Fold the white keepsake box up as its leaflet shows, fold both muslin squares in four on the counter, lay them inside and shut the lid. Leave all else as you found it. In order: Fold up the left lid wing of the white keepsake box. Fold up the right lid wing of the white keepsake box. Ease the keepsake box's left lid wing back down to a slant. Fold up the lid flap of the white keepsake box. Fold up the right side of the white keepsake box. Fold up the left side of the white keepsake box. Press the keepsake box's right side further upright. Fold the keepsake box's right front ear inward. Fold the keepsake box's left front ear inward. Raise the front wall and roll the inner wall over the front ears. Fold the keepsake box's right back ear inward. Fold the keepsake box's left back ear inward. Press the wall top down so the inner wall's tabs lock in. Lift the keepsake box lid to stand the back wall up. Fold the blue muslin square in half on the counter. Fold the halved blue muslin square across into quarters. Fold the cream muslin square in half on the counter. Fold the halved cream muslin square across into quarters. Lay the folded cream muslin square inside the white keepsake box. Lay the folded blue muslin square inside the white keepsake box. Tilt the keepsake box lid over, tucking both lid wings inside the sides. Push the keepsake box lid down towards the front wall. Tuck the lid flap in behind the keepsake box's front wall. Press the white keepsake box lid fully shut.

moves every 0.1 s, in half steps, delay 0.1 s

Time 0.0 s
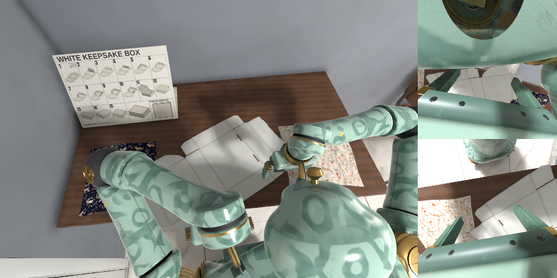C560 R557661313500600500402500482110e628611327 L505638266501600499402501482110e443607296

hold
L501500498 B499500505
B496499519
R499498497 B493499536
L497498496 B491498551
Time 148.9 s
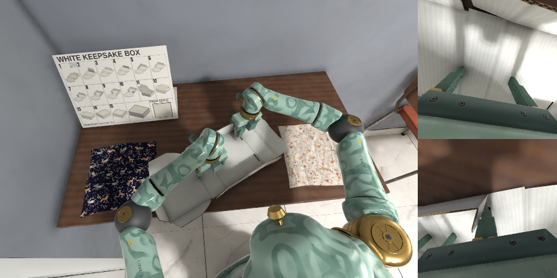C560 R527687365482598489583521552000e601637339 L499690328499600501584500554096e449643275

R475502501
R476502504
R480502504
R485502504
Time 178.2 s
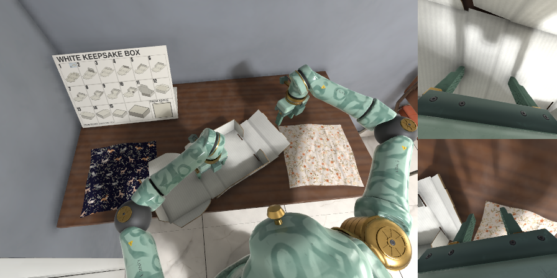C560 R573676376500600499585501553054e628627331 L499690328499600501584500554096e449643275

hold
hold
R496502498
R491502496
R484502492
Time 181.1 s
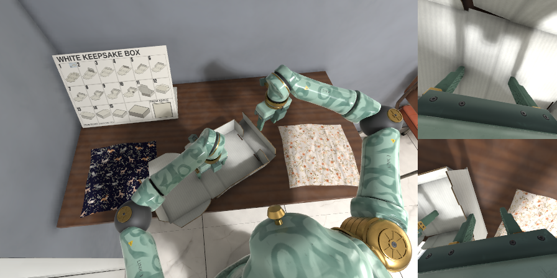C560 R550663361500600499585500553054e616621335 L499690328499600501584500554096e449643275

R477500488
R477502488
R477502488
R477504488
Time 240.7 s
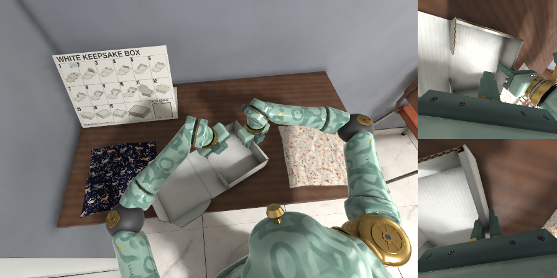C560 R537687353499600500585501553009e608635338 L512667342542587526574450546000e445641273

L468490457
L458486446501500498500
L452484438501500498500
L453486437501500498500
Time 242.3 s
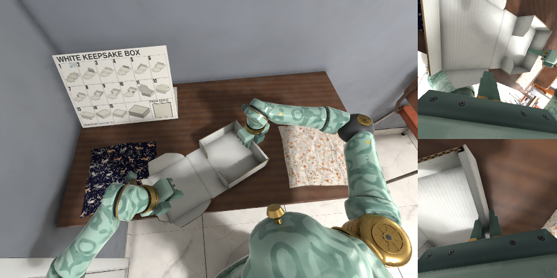C560 R537687353499600500585501553009e608635338 L474664295547583530570444544000e409647225

L447512445
L445518448501500498500
L444524455
L444528459
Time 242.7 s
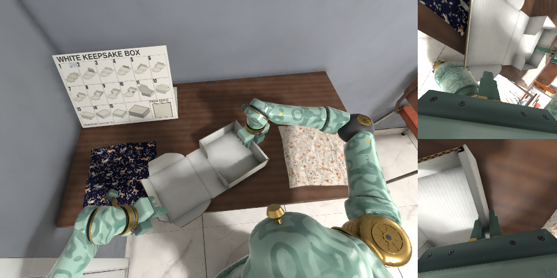C560 R537687353499600500585501553009e608635338 L462666284549582530570443543000e407646205

L453526468
L464518478
L481510488
hold
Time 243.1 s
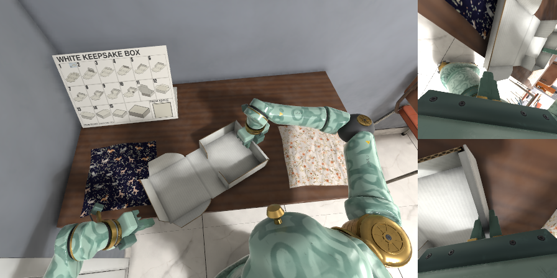C560 R537687353499600500585501553009e608635338 L452672277549582531569442543000e407642192

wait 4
L501498498
hold
hold
hold
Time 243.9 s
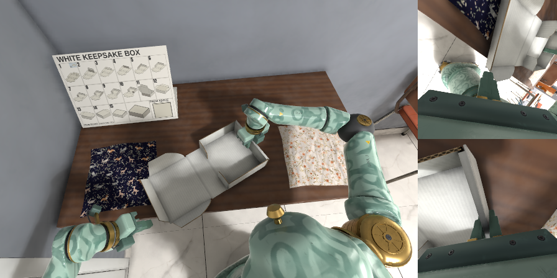C560 R537687353499600500585501553009e608635338 L452672276549582530569443543000e407642191

L504508500501500498500
L507520499503500495500
L511532496504500491500
L512540495505500489500
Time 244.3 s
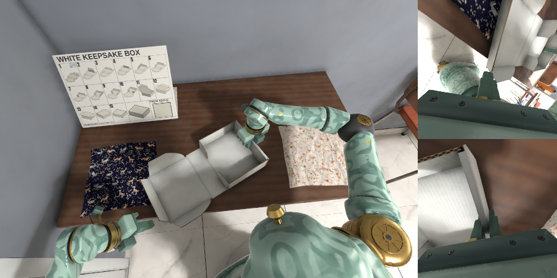C560 R537687353499600500585501553009e608635338 L453675276551580531568440543000e408642190

L513544497507500490500
L515544501506500492500
L519542503504500493500
L523540507503500495500
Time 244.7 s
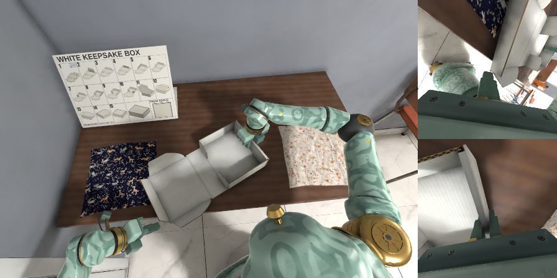C560 R537687353499600500585501553009e608635338 L456684276556575534564434540000e409643186

L525538512
L526536515
L521530512
L515520510
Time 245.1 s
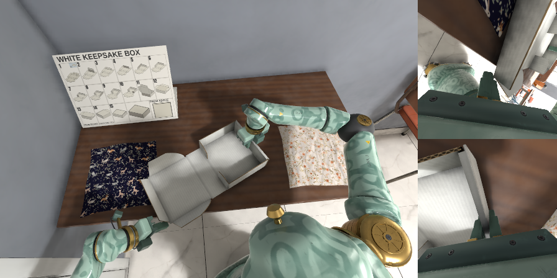C560 R537687353499600500585501553009e608635338 L461693279557574535563433539000e409649189

L509510504
hold
hold
hold
L504494502
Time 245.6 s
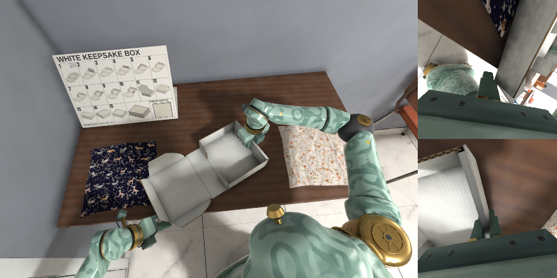C560 R537687353499600500585501553009e608635338 L462695280557574535563433540000e409651191

L507486504
L507476504
L504466502
R501504498500500500500 L505462503
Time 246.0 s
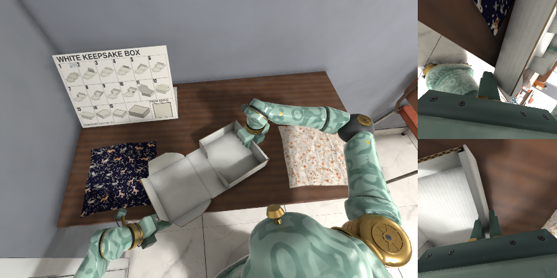C560 R537687353499600500585501553009e608635338 L463691280557574535563433540000e409651192

L504462504
L506462505
L509462504
L511462505
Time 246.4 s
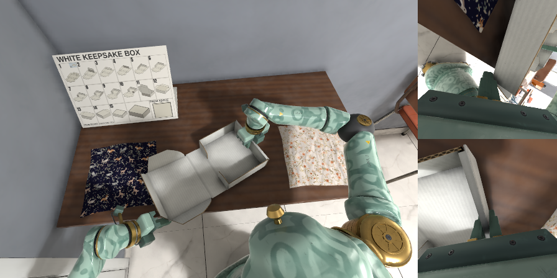C560 R537687353499600500585501553009e608635338 L464683281557574535563433540000e408650193

L511462505
L510462507
L512464508
L513464509
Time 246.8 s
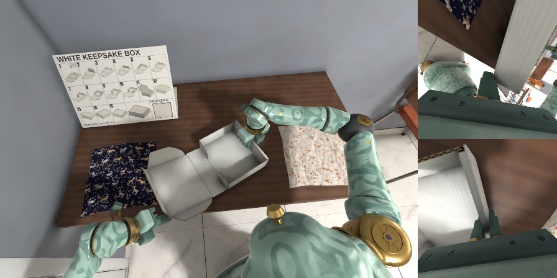C560 R537687353499600500585501553009e608635338 L466676282557574535563433540000e408649196

L514464507
L514464507
L515466510
L517468511
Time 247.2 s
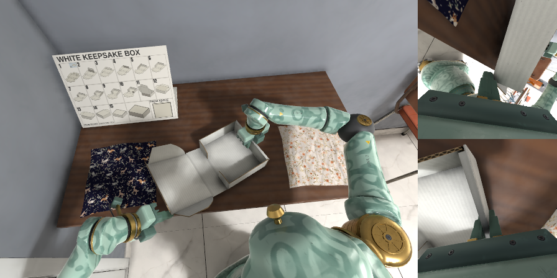C560 R537687353499600500585501553009e608635338 L468668283557574535563433540000e407648201

L517468511
L519468512
L519468512
L519470512499500502500
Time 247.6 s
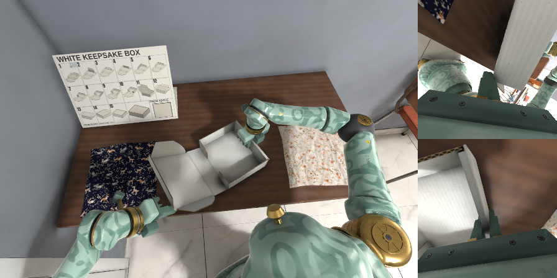C560 R537687353499600500585501553009e608635338 L472661286557574535563433540000e407648207

L521470512
L521472512498500504500
L521472512498500504500
L522472513
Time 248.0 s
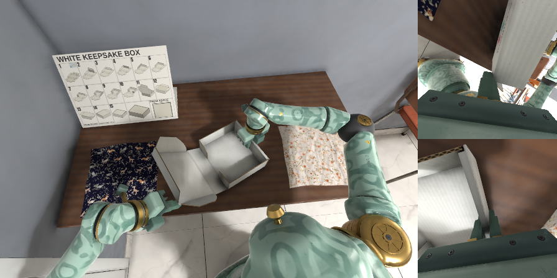C560 R537687353499600500585501553009e608635338 L476655288556576534564435540000e407646216

L522474513499500502500
L522476513498500504500
L524476514498500504500
L526476515498500504500
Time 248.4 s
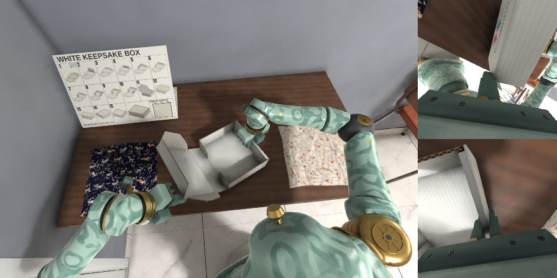C560 R537687353499600500585501553009e608635338 L481650291554577533566437541000e409644225

L524478514
L519482512499500502500
L513486509
L509492504
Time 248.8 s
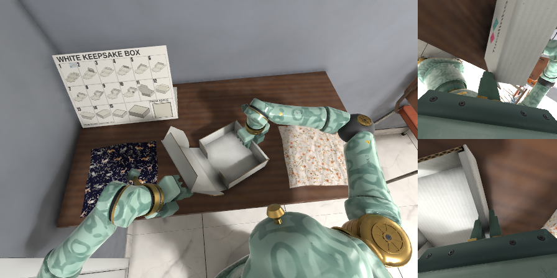C560 R537687353499600500585501553009e608635338 L485646294553579532567438542000e411640233

hold
hold
hold
L507496504499500502500
L513490509498500504500
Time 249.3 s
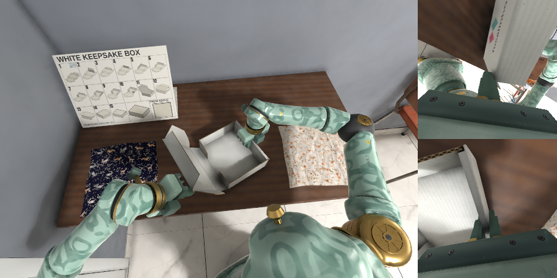C560 R537687353499600500585501553009e608635338 L486645294553579532567438542000e411640235

L522486513498500504500
L528482516498500504500
L530482517497500505500
L530482520
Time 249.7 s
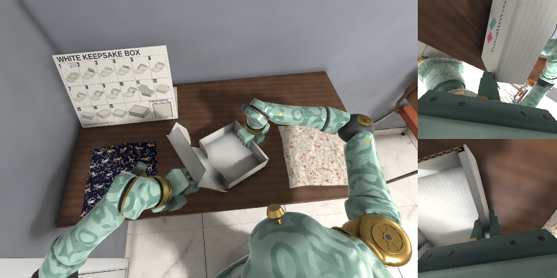C560 R537687353499600500585501553009e608635338 L490643297551580531568441543000e414636241

L532484520499500502500
L532486520
L535486520
L535486520
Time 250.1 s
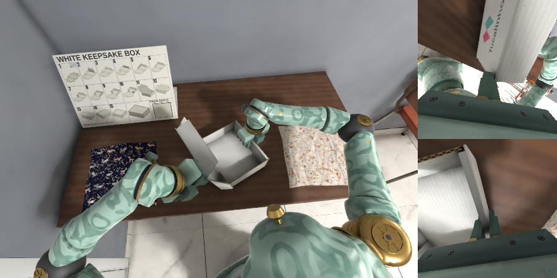C560 R537687353499600500585501553009e608635338 L496639301549582530570443544000e419632249

L537490520
L534492521
L534494521
L537494520
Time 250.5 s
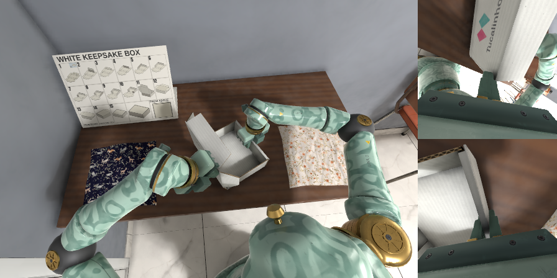C560 R537687353499600500585501553009e608635338 L504637306549582530570443544000e424629256

L537496520
L537498520
L534500521
L534502521
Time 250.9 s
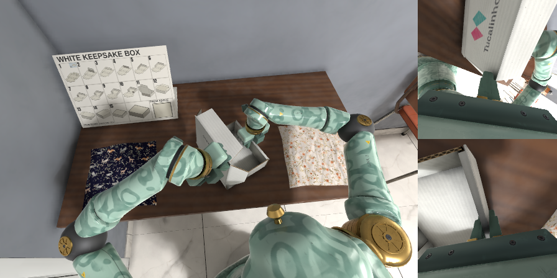C560 R537687353499600500585501553009e608635338 L511637310549582530570443544000e430627262

L534504521
L535504520
L528504516
L522504511
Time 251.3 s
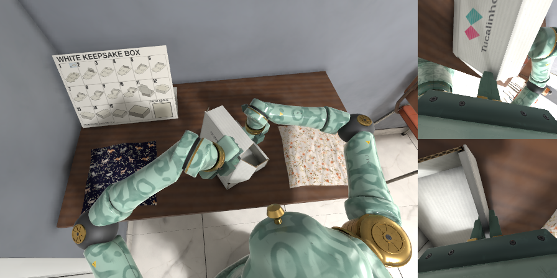C560 R537687353499600500585501553009e608635338 L518638315549582530570443544000e436626267

hold
hold
hold
L502498501
hold
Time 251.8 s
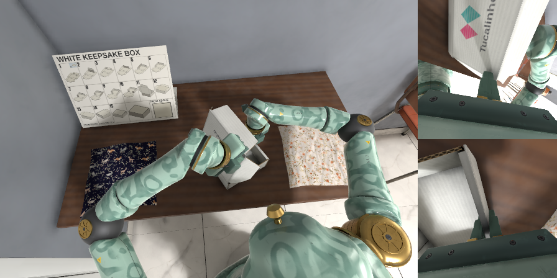C560 R537687353499600500585501553009e608635338 L521638316549582530569443544000e438626269

L502496501
L504494502
L506488505
L508484506
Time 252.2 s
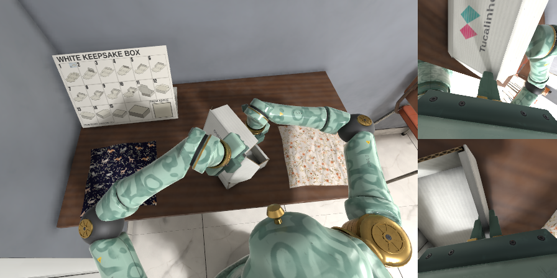C560 R537687353499600500585501553009e608635338 L521638317549582530569443544000e438626269

L506484505
L506484505
L508488506498500504500
L509492504496500507500
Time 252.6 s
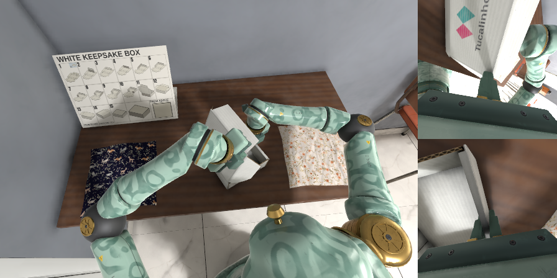C560 R537687353499600500585501553009e608635338 L522634318549582530569443544000e440624270

L509498504494500513500
L509500504490500515500
L511502505490500515500
L509502504492500516500
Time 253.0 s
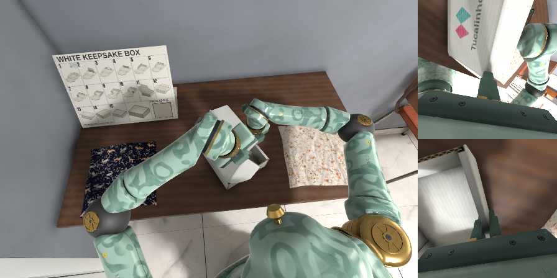C560 R537687353499600500585501553009e608635338 L524634319542587526574451546000e445617272

R500504500 L505504503491500518500
L504504502489500517500
L504502502489500517500
L502502501489500517500
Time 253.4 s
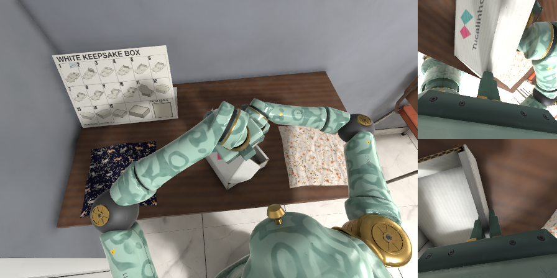C560 R537687353499600500585501553009e608635338 L526634320531593519579464549000e451610274

L502502501490500515500
L502504501490500515500
L502504501489500517500
L502504501491500518500
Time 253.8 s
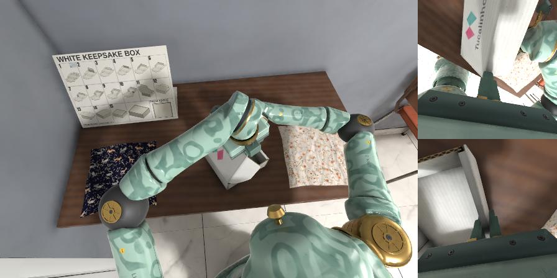C560 R537687353499600500585501553009e608635338 L526635320520597512583477551000e458604275

L498504499491498518500
L496506498489498517500
L496508498489500517500
L496508498490500515500
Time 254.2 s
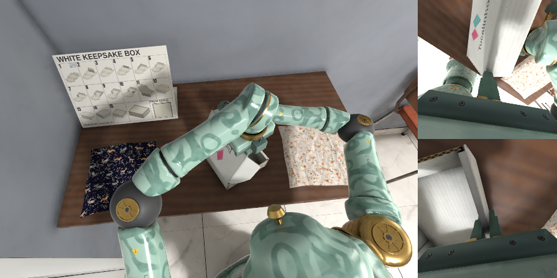C560 R537687353499600500585501553009e608635338 L526635320507600504584491553000e466599275

L496506498492500512500
L496506498495500511500
hold
hold
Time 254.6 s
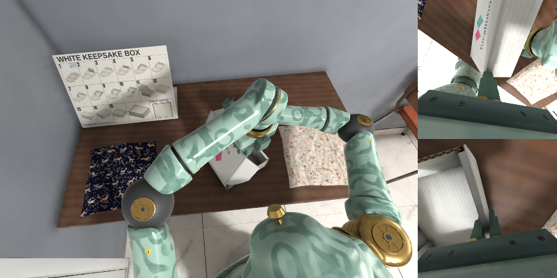C560 R537687353499600500585501553009e608635338 L525636320498600498585502553000e472596274

hold
L499506502499500502500
L499510502498500504500
L501512503497500505500
